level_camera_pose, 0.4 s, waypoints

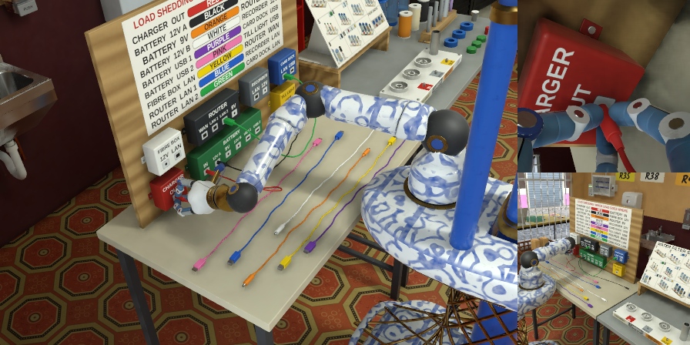R -285 908 1125, -73 40 56, 28 92 -29, 6, tips 0 -9 142, 9 8 145, -8 8 145. Base. Camera 975, -5 60 80, 100 8 0
R429727531427540556528592471006t500500500i500500500m500500500 B500500500

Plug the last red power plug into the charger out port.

R429727531427540556528592471015t500514491i473482478m526482478
